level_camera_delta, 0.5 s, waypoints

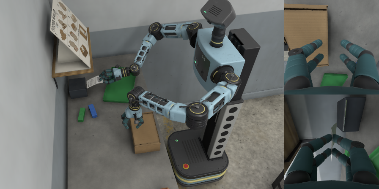R -271 1111 1231, -97 16 -18, 15 99 3, 0, tips 19 -5 130, 19 6 130, -19 5 131, -19 -6 130. L -66 1095 847, -14 99 -2, -98 -14 -16, 38, tips 19 27 131, 19 -27 132, -19 -27 131, -19 28 131. Base. Camera 1249, -1 72 70, 100 1 0

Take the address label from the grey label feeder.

R598481400501500495500t500510495i500486493m500486492r500513492 L514513436500500500497t500499500i500502500m500502500r500498500 B500500500
